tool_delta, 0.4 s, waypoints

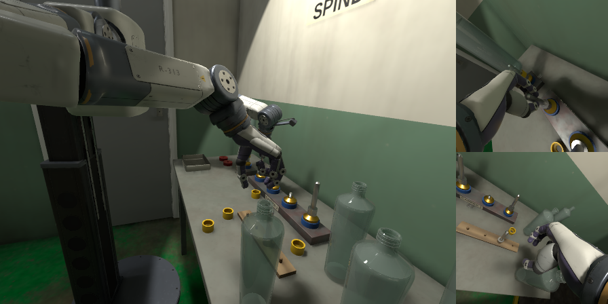R 75 202 425, 0 100 0, 99 0 16, 39, tips 15 20 124, 24 74 125, 6 74 125, -10 40 66, -21 39 59. L 174 287 902, 2 100 4, 7 4 -100, 8, tips 14 -33 124, 24 -55 126, 6 -56 125, -10 -43 55, -22 -42 51. Base. Camera 1166, 1 30 95, 100 -4 0

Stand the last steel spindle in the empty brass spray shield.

R529535525498501480486t501507499i499495500m500496499l500500500 L500500500500500500492t501490497i499507498m500505497r500501500l500500500 B500500500
